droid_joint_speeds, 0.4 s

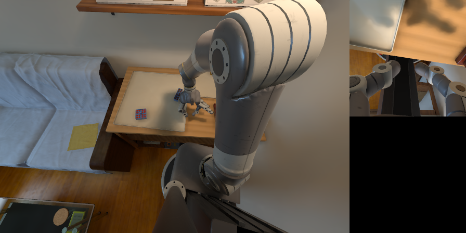R joints -46 18 -19 124 -15 68 74, 362 162 143, -27 -18 -95, 38 -92 7, 23, tips 0 -24 176, 30 122 160, 0 22 178, -30 125 157. Torso joints 699. Base. Camera 1 172 788, 44 11 -89, 24 -97 0

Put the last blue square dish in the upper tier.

[-0.41, 0.23, 0.27, -0.28, 0.05, -0.27, 0.25, 0.85, 0.000, 0.000, 0.000, 0.000, 0.000, 0.000, 0.000, 0.000, 0.000, 0.000, 0.000, 0.000, 0.000, 0.000, 0.000, 0.000]
